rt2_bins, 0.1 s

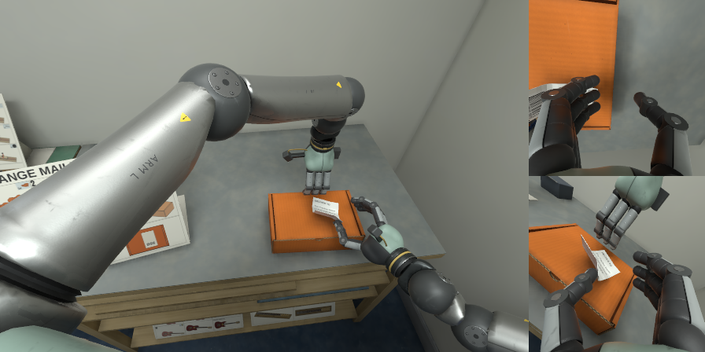R 552 -107 133, 77 60 -22, 61 -58 54, 52, tips 0 -38 145, 23 32 146, 0 32 147, -23 32 146. L 658 2 121, 6 4 -100, 96 29 7, 50, tips 0 35 145, 23 -33 147, 0 -33 146, -23 -32 147. Base. Camera 133 16 687, 66 16 -73, 24 -97 0

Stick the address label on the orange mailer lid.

0 130 129 129 127 125 130 130 128 125 128 128 131 128 128 131 128 128 130 128 128 128 128 128 128 128 154 128 128 128 128 128 128 128 128 128 128 128 128 128 128 128
